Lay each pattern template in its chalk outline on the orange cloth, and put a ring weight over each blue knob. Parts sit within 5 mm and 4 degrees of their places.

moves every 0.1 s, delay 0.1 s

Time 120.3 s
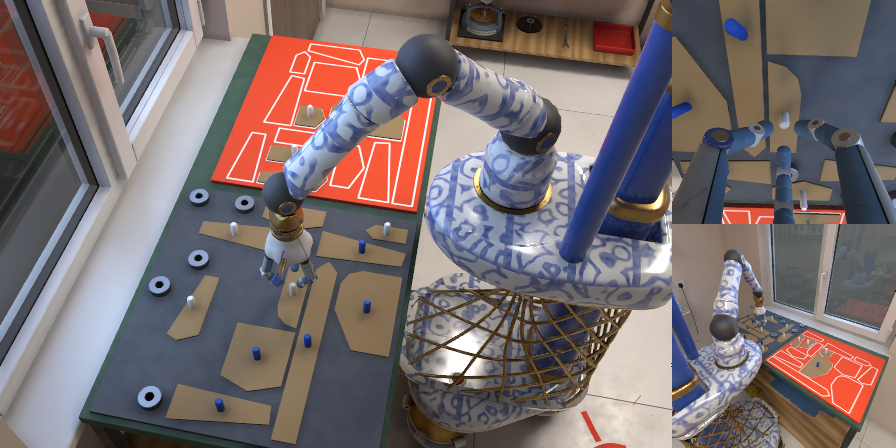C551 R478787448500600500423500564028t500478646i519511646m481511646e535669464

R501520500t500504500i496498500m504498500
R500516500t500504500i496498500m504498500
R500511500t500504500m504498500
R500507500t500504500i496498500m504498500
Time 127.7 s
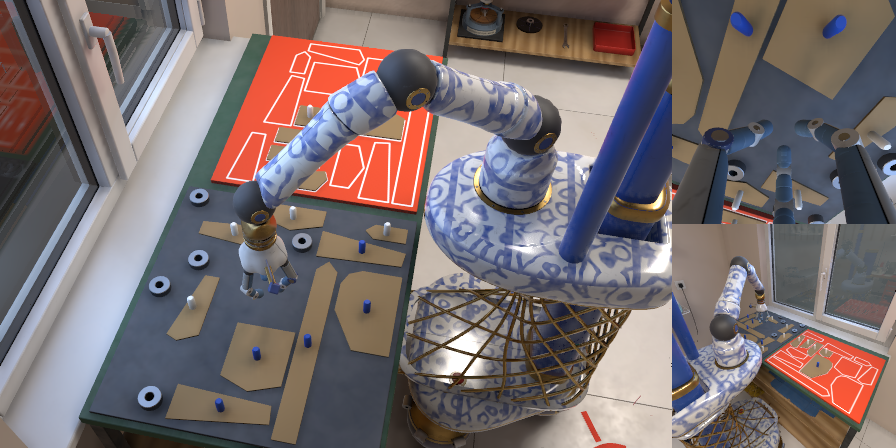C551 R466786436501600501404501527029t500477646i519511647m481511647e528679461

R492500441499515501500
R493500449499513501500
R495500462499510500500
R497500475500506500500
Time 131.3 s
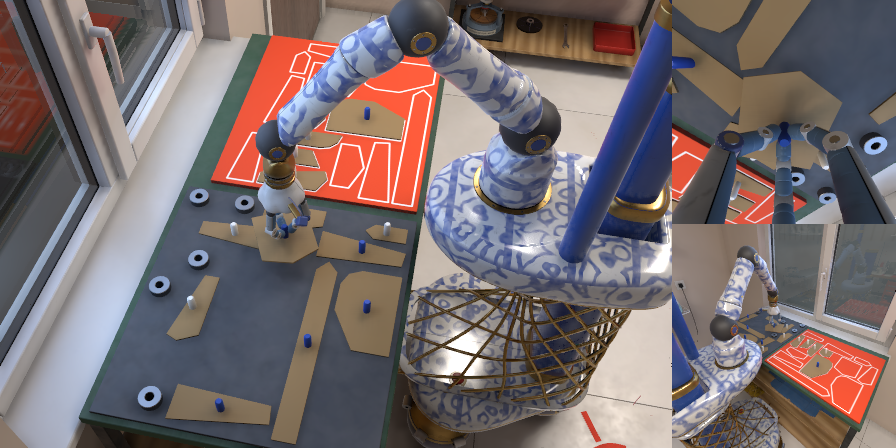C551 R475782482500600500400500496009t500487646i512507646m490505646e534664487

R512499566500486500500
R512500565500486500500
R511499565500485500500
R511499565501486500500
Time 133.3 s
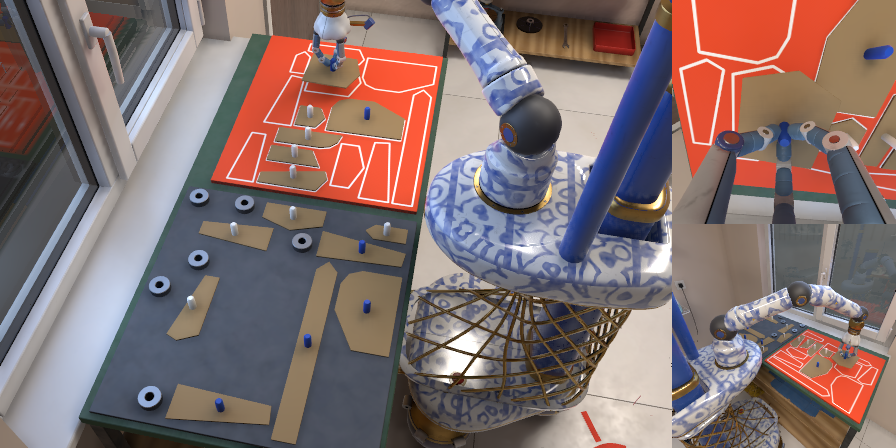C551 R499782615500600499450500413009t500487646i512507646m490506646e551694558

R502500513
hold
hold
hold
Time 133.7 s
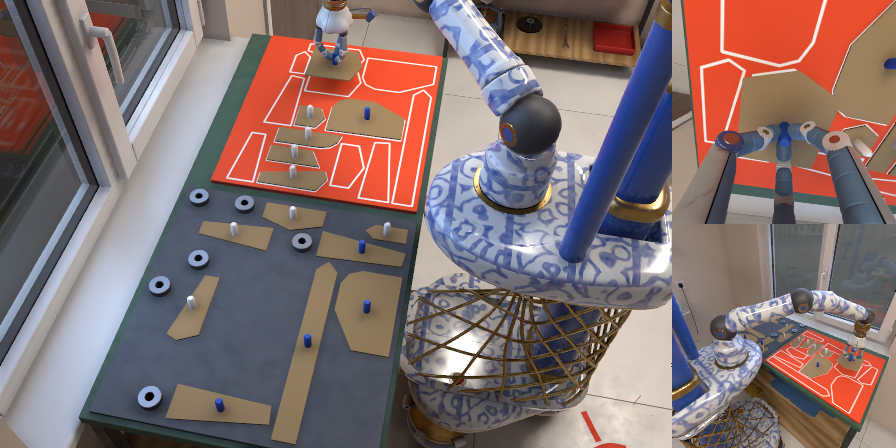C551 R500782619500600500452500412009t500487646i512507646m490506646e550697559

hold
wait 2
R499499500
hold
hold
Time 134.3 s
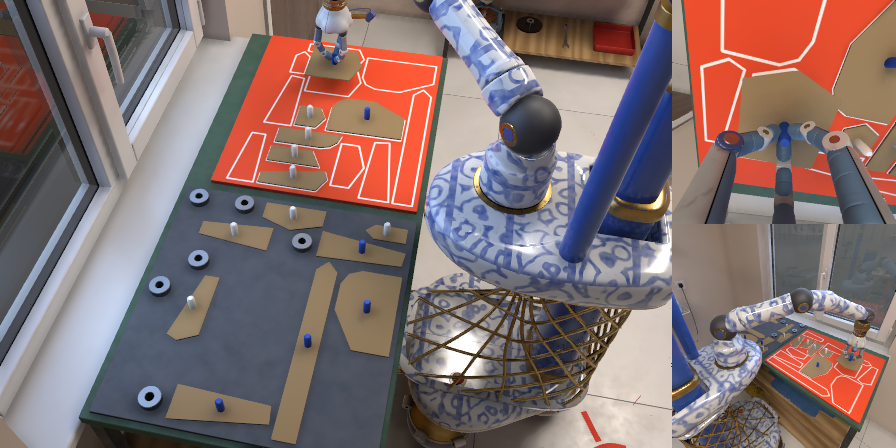C551 R500782619500600500452500412009t500487646i512507646m490506646e550697559

hold
R500510500
R499521500500499500500
R499526501
R500524500
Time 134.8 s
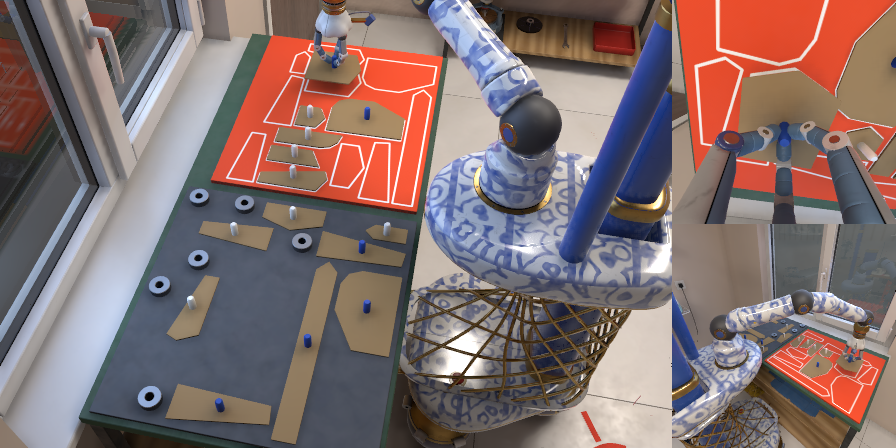C551 R499786619500600500453500412009t500487646i512507646m490506646e550700560

R500518500
R500510500
R500504500
R501501500
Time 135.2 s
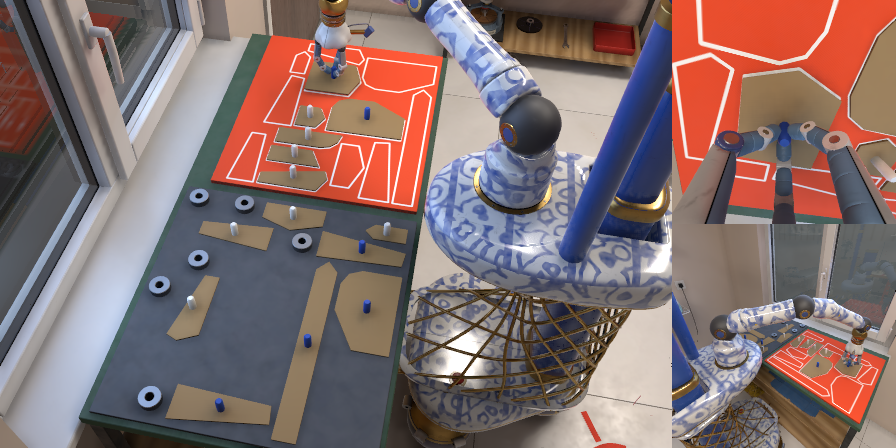C551 R499794619500600500453500412009t500487646i512507646m490506646e549704561

hold
hold
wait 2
R500501499t500508496i490494494m510495494
Rt500499500i499500500m501500500
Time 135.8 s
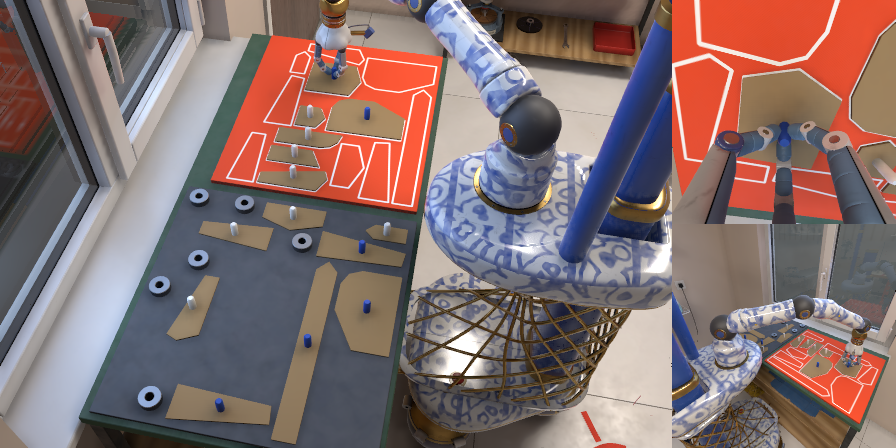C551 R499794619500600500453500412009t500487646i512507646m490506646e549704561

R500501500i501500500m499500500
Rt500499500i501501500m499501500
Rt500498500i501501500m498501500
R500499500t500497500i502501500
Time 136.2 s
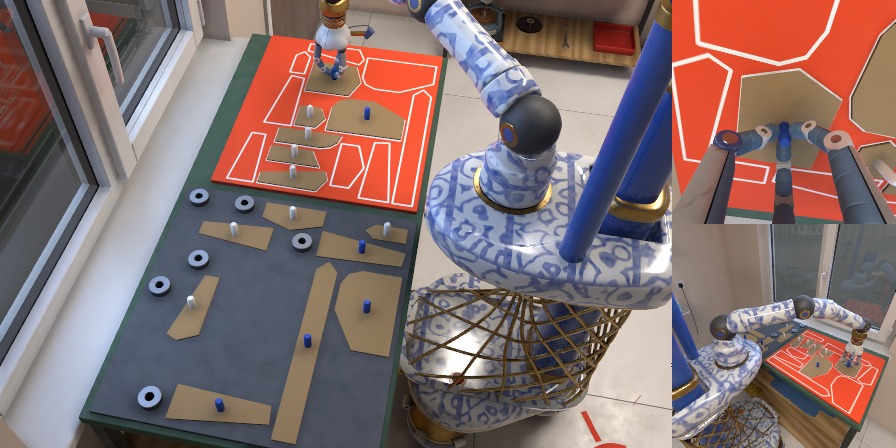C551 R499795619500600500453500412013t500485646i514508647m488507647e549705561

R500492500t500492500i507504500m492505500
R499485499i506503500
R498482495
R495482489
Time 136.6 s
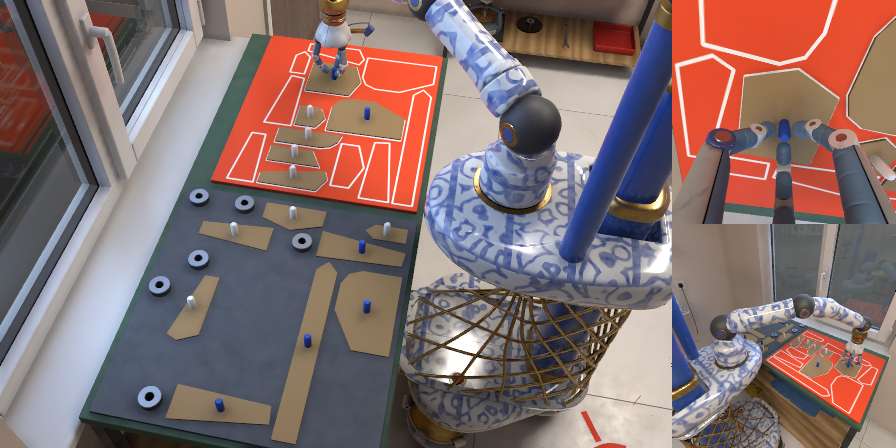C551 R499791618500600500453500412027t500478646i519511647m482511647e549701560

R490487477500501500500
R485492464500502500500
R480496451500502500500
R476498442500502499500
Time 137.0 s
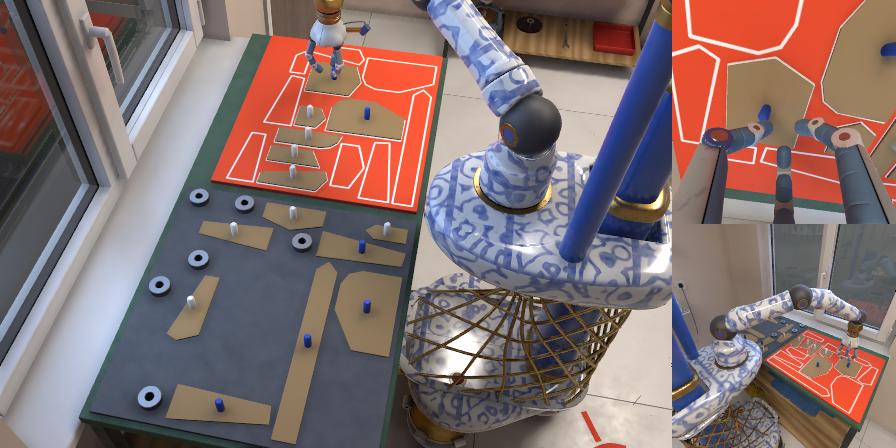C551 R494786607500600501452501413030t500477646i520511647m480512647e547690554

R475499438499502499500
R474499437499502500500
R475499438500502500500
R475500438500502500500
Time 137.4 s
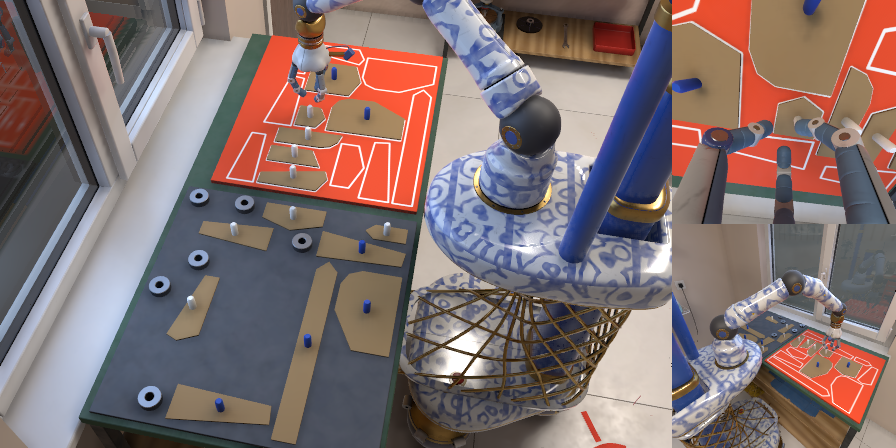C551 R483786581500600501449501414030t500477646i520511647m480512647e541681542

R474500438499502500500
R474500439499502500500
R474499438499502500500
R474499437499502500500
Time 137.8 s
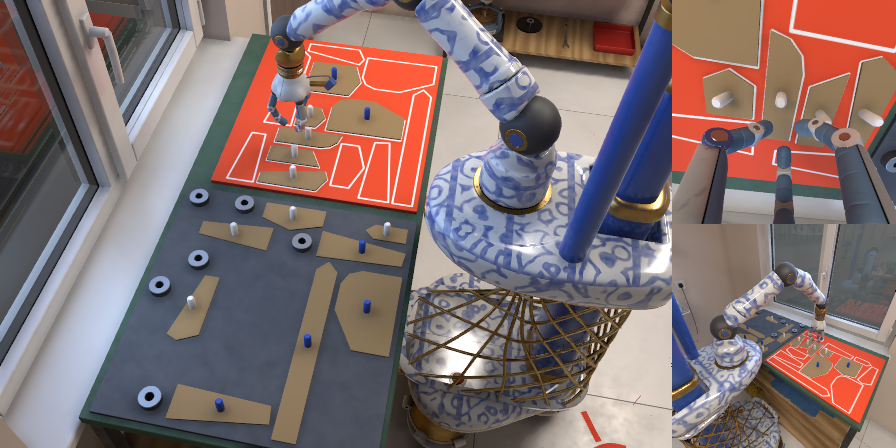C551 R472786555500600501446501416030t500477646i520511647m480512647e534677529

R475499438500502500500
R475500438500502500500
R474500438499502500500
R474500438499502500500
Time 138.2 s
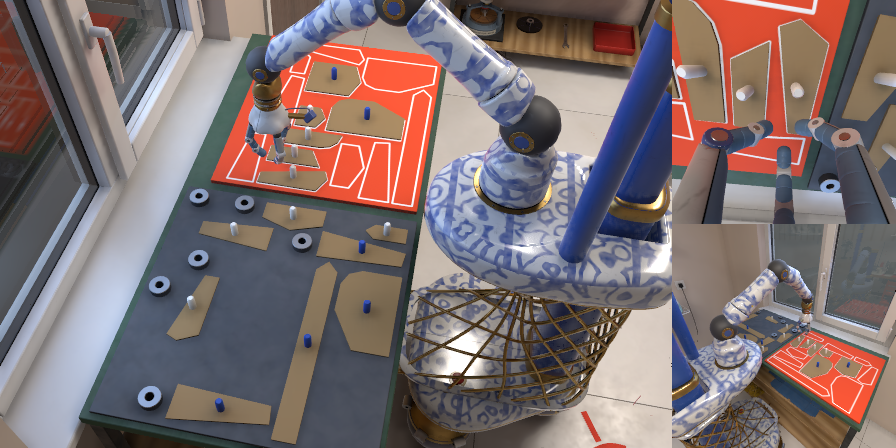C551 R461786528500600501444501417030t500477646i520511647m480512647e526678516

R475500438500502500500
R475500439500502500500
R477500444500502500500
R479500451499502500500
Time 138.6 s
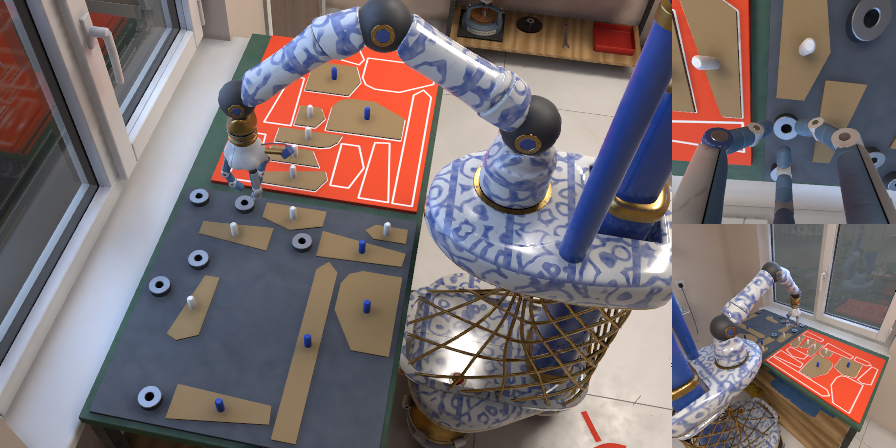C551 R451786502500600501441501419030t500477646i520511647m480512647e519684502

R485499463
R490500477500501501500
R495500489
hold
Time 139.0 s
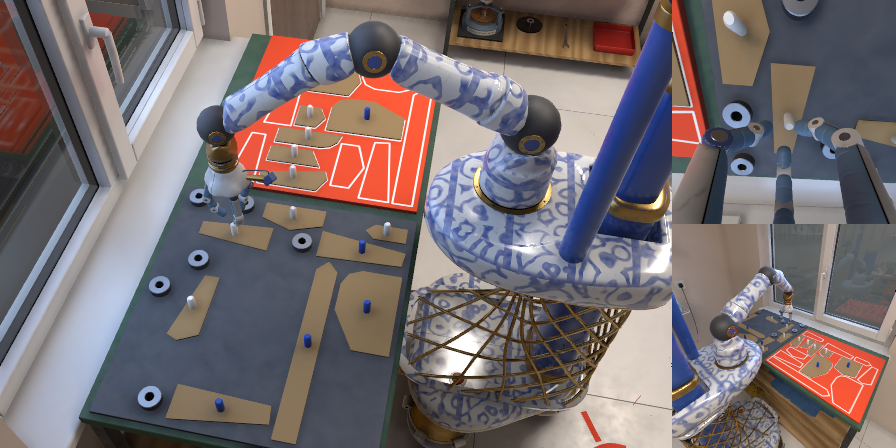C551 R445786489500600500440500420030t500477646i520511647m480512647e517687497

R500499500
hold
hold
hold
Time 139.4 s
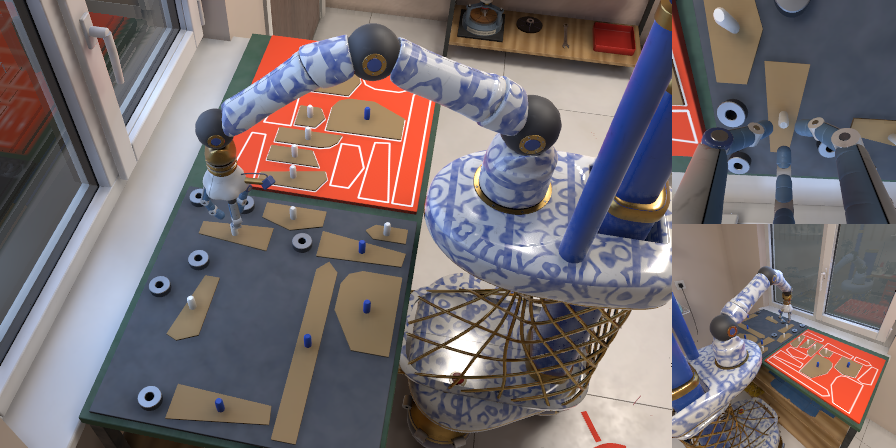C551 R445786487500600500439500420030t500477646i520511647m480512647e517687496

R501500501
R501500501
hold
hold
R500510501t500502501i497499500m503498500
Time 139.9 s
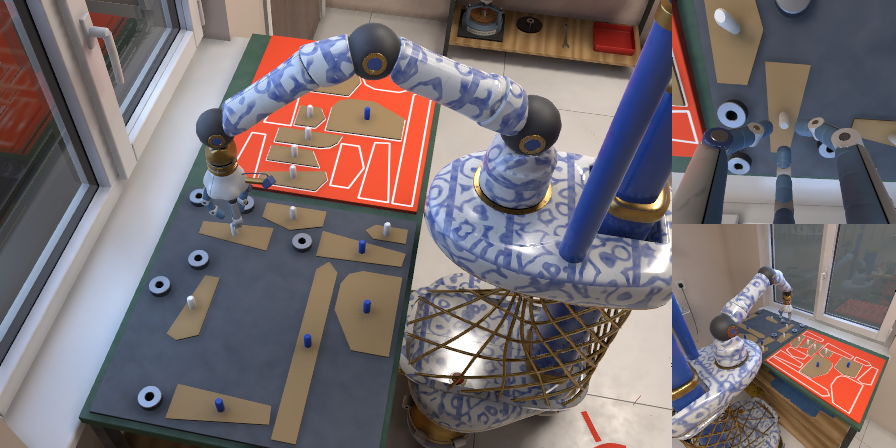C551 R445786488500600500439500420030t500477646i520511647m480512647e517687496

R500519501t500504501i495498500m505497500
R499520500t500505500
R500516500t500506500i495497500m505497500
R500511500500500500500t500506500i495497500m505497500
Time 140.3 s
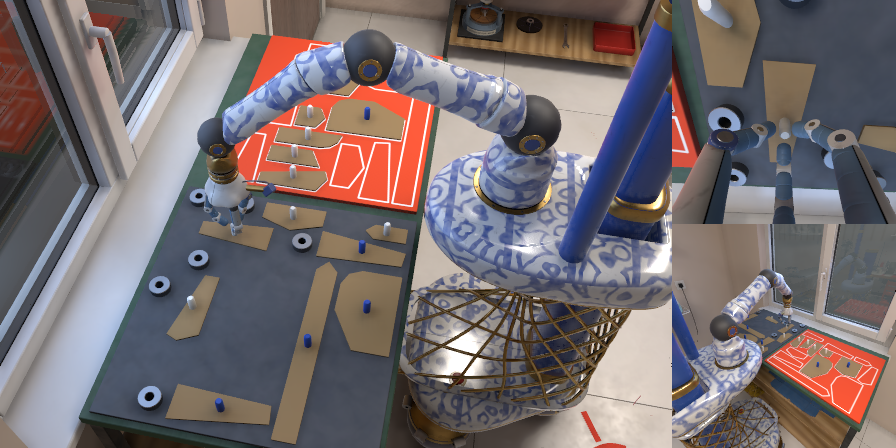C551 R444793488500600500440500420019t500482647i515509647m485509647e515692496

R501507500t500505500i495497500m505497500
Rt500506500i495497500m505497500
R500501500t500502499i498499499m502499499
Rt500507496i491495494m510494494
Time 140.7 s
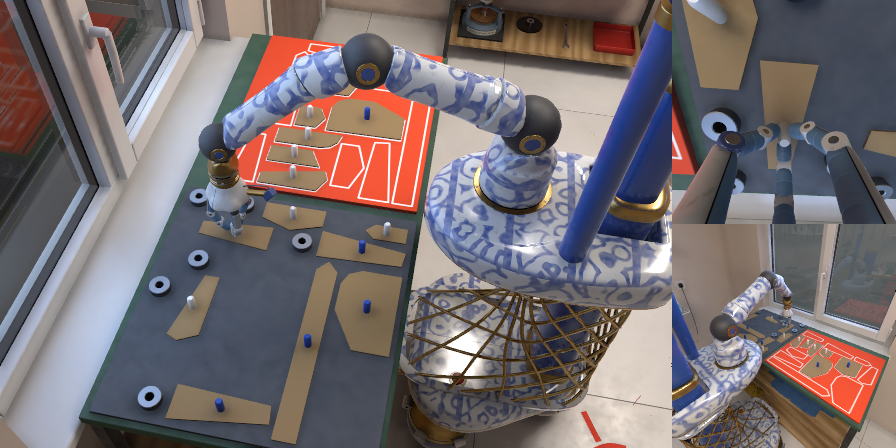C551 R444795488500600500440500420012t500487648i512507648m488507648e514693496

Rt500513493i484490489m517490489
Rt500516491i480488486m521488486
hold
R500494500
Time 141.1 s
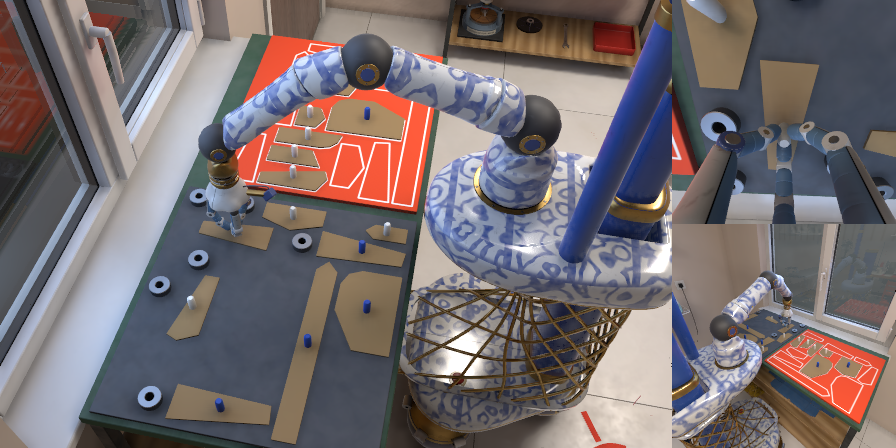C551 R444795488500600500440500420009t500488646i511506646m489507646e514693496

R500484500
R501475502500501500500t500512493i484491490m517490489
R501471505500504500500t500510495i486493492m514491491
R500474513500510500500
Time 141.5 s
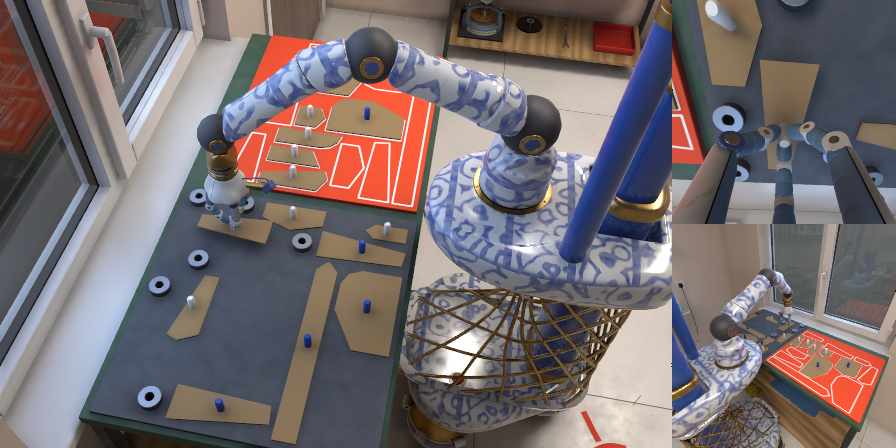C551 R445787489500600500438500422009t500488646i511506646m489506646e517688497

R500483523500517500500
R501492533500525499500m514492491
R502497541500531499500
R503499546500535500500t500511494i486492491m515491490
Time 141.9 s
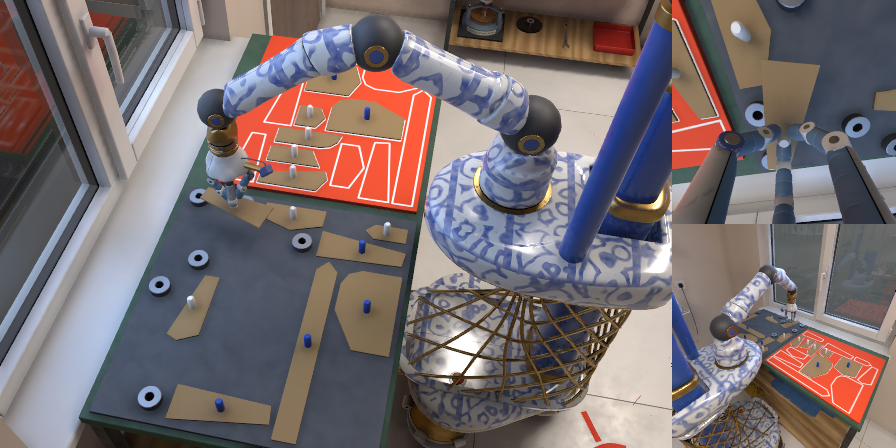C551 R445782502500600500415500447009t500488646i511507646m489506646e518685501

R503499547500536500500t500513493i484491490m517490489
R503500548501536500500t500514492i482490488m519489487
R503500547501535500500t500515492i481489488m520488487
R503500548501536500500
